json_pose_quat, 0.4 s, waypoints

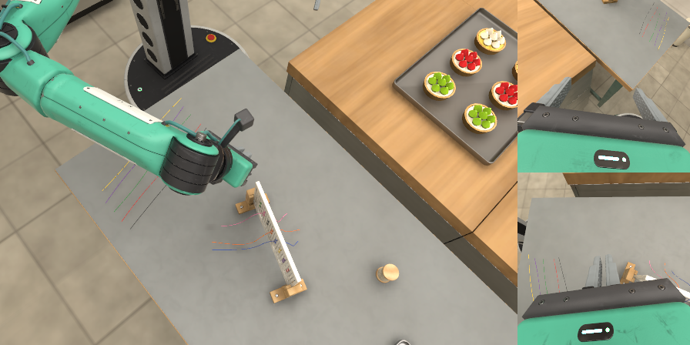R 667 -366 143, -4 61 -79, 99 13 4, 8. L 451 26 135, 39 -65 -65, -84 -54 4, 110. Camera 883 -610 828, -22 32 -92, 72 70 7
{"right": {"position": [0.667, -0.366, 0.143], "rotation": [0.228, -0.621, -0.715, -0.226], "gripper": 0.008}, "left": {"position": [0.451, 0.026, 0.135], "rotation": [0.214, 0.803, -0.426, 0.356], "gripper": 0.110}}

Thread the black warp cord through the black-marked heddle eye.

{"right": {"position": [0.539, -0.416, 0.060], "rotation": [0.328, -0.540, -0.738, -0.236], "gripper": 0.009}, "left": {"rotation": [0.214, 0.803, -0.426, 0.357]}}
